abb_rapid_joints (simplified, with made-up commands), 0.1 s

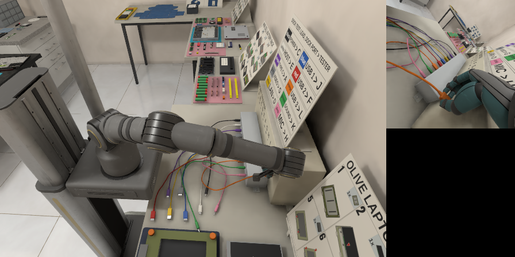R joints 35 61 41 63 4 71 -109, 560 -14 137, 8 3 -100, -10 99 2, 11, tips 13 27 104, 20 50 105, 5 50 105. Torso joints 586. Base. Camera 386 -504 776, -10 74 -67, 100 8 -5
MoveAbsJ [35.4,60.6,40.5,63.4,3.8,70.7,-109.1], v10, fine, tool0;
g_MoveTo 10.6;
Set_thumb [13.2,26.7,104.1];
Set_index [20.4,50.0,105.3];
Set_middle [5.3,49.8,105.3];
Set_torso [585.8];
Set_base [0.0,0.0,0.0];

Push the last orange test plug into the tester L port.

MoveAbsJ [35.9,60.4,40.5,63.9,4.1,69.4,-108.8], v20, fine, tool0;
g_MoveTo 0.2;
Set_thumb [14.1,44.6,98.1];
Set_index [18.5,40.4,101.6];
Set_middle [4.2,39.7,100.2];
Set_base [0.1,0.0,0.0];
